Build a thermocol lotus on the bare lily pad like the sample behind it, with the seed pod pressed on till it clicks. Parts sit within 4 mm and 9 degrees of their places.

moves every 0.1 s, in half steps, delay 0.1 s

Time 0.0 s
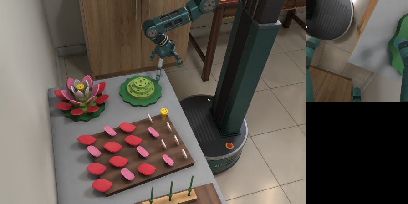C547 R521750545500600500402500479148t500416653i573542653m427542653e561665558

hold
R497496503499496501500t500506500i495497500m505497500
R491492508495490507500t500512500i490494500m510494500
R486482518491482511500t500511500i490494500m510494500
R482474524489474515500t500509500i491495500m509495500
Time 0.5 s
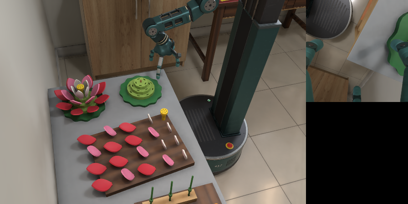C547 R519748546496600496404495472130t500426653i564537653m436537653e564666559

R477462534488466519500t500506500i491495500m509495500
R473452542489456523500t500505500i491495500m509495500
R473444551493448522500t500505500i491495500m509495500
R475438559497444521500t500507500i491495500m509495500
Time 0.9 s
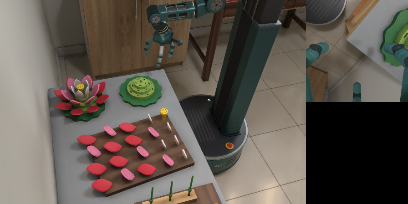C547 R513738555483597484420477444110t500434653i554531653m446531653e573667562

R481432565506442519500t500508500i491495500m509495500
R489430569513442515500t500508500i490494500m510494500
R496428573518444508500t500508500i490494500m510494500
R503430575521448503500t500508500i491495500m509495500
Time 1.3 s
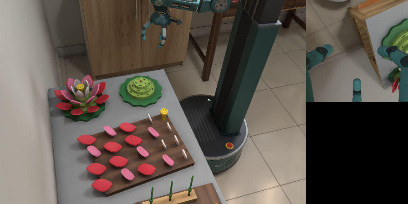C547 R510722571480597483454475415086t500443653i542525653m458525653e578668563

R507434568523456499500t500508500i496497500m504497500
R511444560523466496500t500508500i497498500m503498500
R511454549522474494500t500500499i498499499m502499499
R510462539519480494500t500512498i482490495m518490495
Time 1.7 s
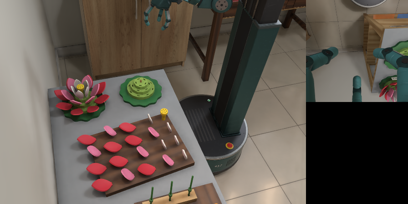C547 R512710584486599494479491403073t500452653i537522653m463522653e580668563

R510472529513486494500t500503500i499500500m501500500
R507480520509490495500t500505501
R505488512507494496500t500500501
R501496504
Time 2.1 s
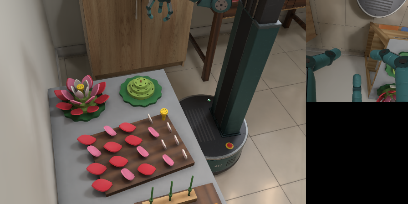C547 R514705590490600501487500401066t500457653i535520653m465520653e579668563

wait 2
R500500500
B500500502
B500500507
B500500514
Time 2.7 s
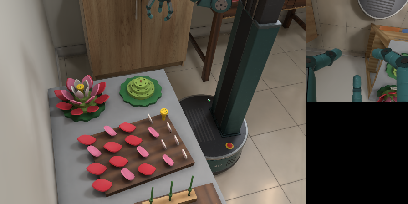C547 R514705589490600501488500401068t500457653i536521653m464521653e579668563

B500500521
B500500528
B500500534
B500500540
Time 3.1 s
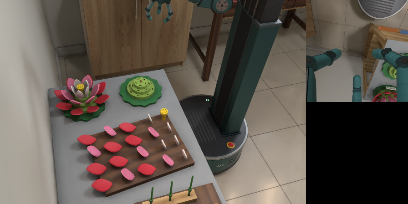C547 R512705583490600501495500400068t500457653i536521653m464521653e580668561

R499500498 B500500546
B500500551
B500500556
B500500561
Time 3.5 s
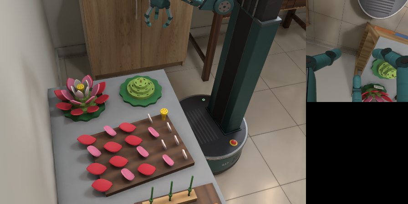C547 R511705570490600499509500400068t500457653i536521653m464521653e581668558

B500500566
R502500499 B500500570
B500500573
B500500576
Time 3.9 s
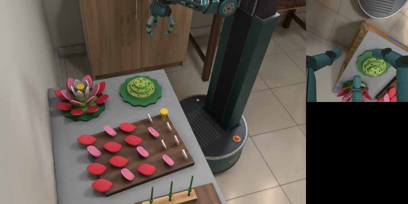C547 R512705552491600497530500404068t500457653i536521653m464521653e583668555

B500500579
B500500581
B500500583
B500500583
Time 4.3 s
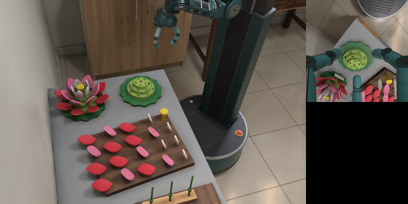C547 R519705531492600495552500414068t500457653i536521653m464521653e587668551

B500500584
B500500584
B500500583
B500500581
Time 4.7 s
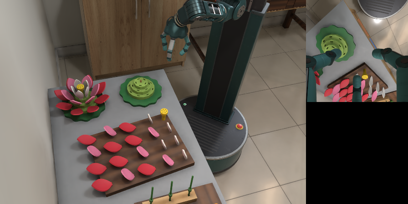C547 R530705512493600493572500430068t500457653i536521653m464521653e591668548

B500500579
B500500577
B500500574
B500500570
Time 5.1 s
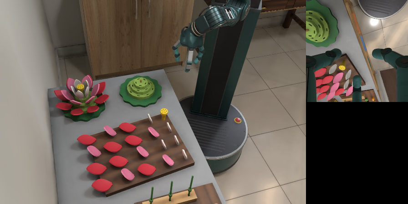C547 R546705497495600492586500450068t500457653i536521653m464521653e596668547

B500500566
B500500562
B500500557
B500500551
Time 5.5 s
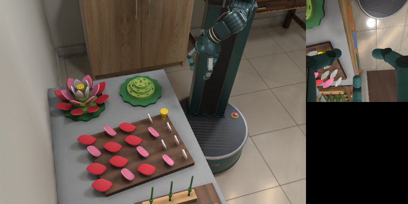C547 R561705488497600491595500468068t500457653i536521653m464521653e600668547

B500500545
B500500540
B500500534
B500500527
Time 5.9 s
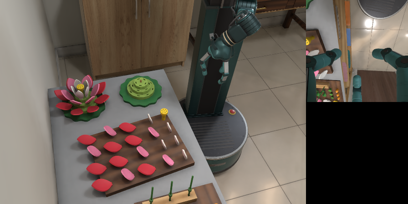C547 R572705483498600491598500481068t500457653i536521653m464521653e603668547

R497500500 B500500521
B500500514
B500500507
B503500502
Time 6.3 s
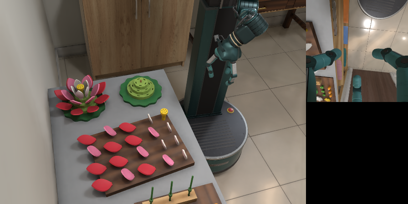C547 R576705482499600490599500486068t500457653i536521653m464521653e604668547

B510500500
B520500500
B531500500
B542500500
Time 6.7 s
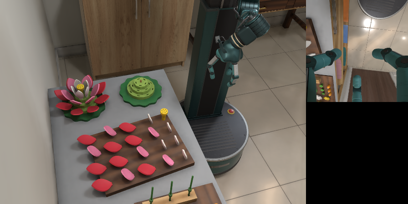C547 R578704477499599490599500487068t500457653i536521653m464521653e605668539

B550500500
B556500500
B561500500
B564500500
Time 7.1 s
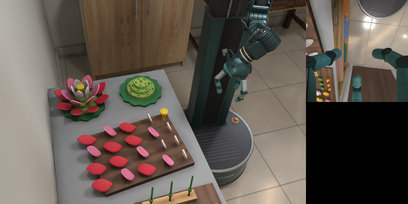C547 R582705453499600490599500487068t500457653i536521653m464521653e610668515

B565500500
B565500500
B563500500
B559500500
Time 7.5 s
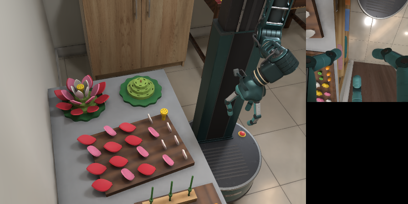C547 R588705425499600490599500487068t500457653i536521653m464521653e616668487

B552500500
B544500500
B536500500
B526500500
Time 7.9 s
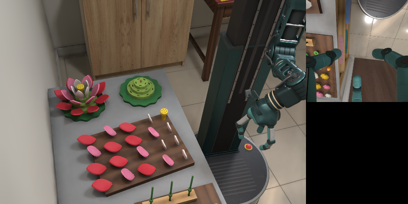C547 R593705403499600491599500487068t500457653i536521653m464521653e620668467

B515500500
B505500499
B500500495
B499500487
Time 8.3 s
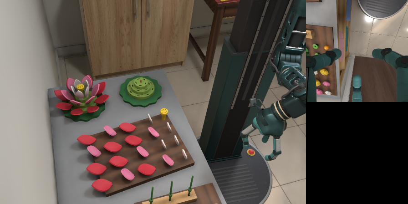C547 R594705398499600491599500487068t500457653i536521653m464521653e621668463

B500500477
B500500468
B501500461
R499500499 B501500454
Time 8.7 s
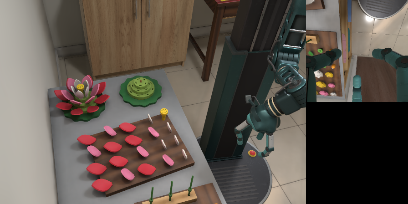C547 R587705400498600491598500479068t500457653i536521653m464521653e619668463

B500500447
B499500440
B500500435
B500500430
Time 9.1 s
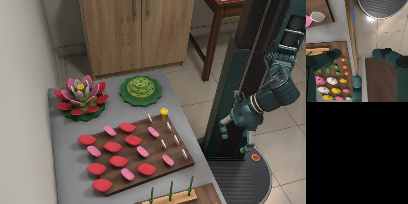C547 R573705407496600491593500463068t500457653i536521653m464521653e615668463

B500500426
R498500499500502500500 B500500423
B500500421
B500500419
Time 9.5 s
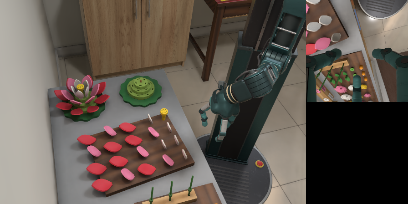C547 R557705418494600492581500442068t500457653i536521653m464521653e610668464

B500500418
B500500419
B500500421
B500500422
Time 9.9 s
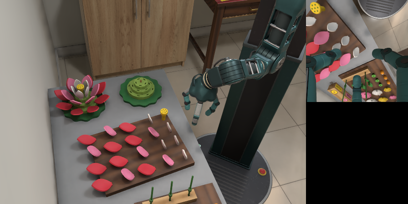C547 R542705436493600494565500424068t500457653i536521653m464521653e606668466

B500500425
B500500430
B500500435
B500500440
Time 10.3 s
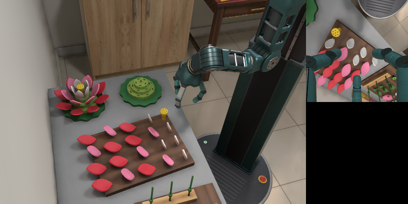C547 R533705453491600495546500411068t500457653i536521653m464521653e602668469

R502500498 B500500446
B500500453
B500500460
B500500468
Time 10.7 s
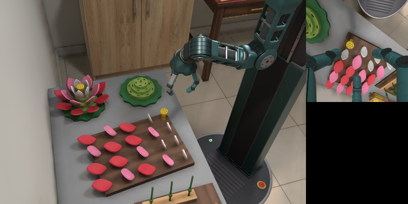C547 R530705467491600497531500405068t500457653i536521653m464521653e600668472

B500500477
R500500500500498500500 B500500485
R499500498 B500500493
hold
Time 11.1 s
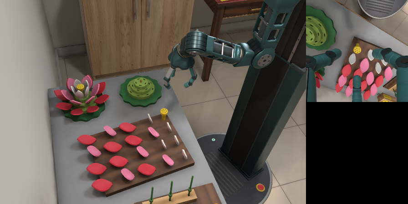C547 R529705473491600497526500403068t500457653i536521653m464521653e600668473

hold
hold
hold
R495494493499500503500t500501500i499500500m501500500
R488486483497500503500
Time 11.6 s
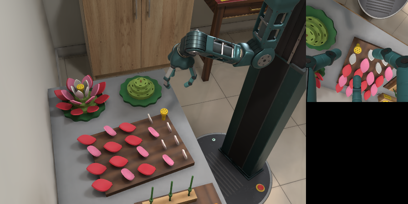C547 R529705472490600497526500403068t500457653i536521653m464521653e599668472

R476476468494502508500
R464468451491502512500
R448462431490502514500
R437458418489504517500
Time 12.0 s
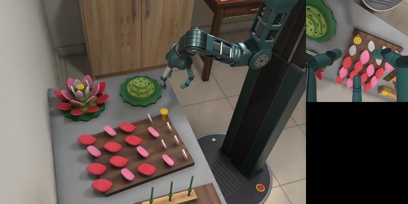C547 R522699463483598493525497403066t500458653i536521653m464521653e592667470

R435456411487504517500
R431454408487502517500
R431454406489502517500
R431456406489504517500
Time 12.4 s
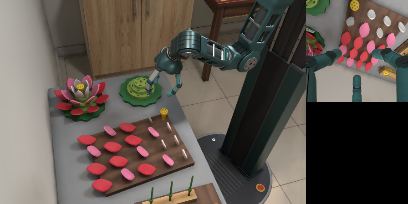C547 R507689443470594485523492403066t500458653i536521653m464521653e578664460

R431456408489504517500
R430456408490502514500
R429458406490502514500
R429458406490502514500
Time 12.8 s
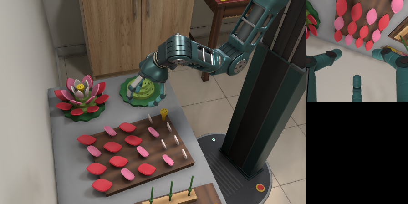C547 R491679422459589479522487403066t500458653i536521653m464521653e565656448

R431458406492502513500
R431460406491500512500
R432462409491500512500
R437466416493502511500
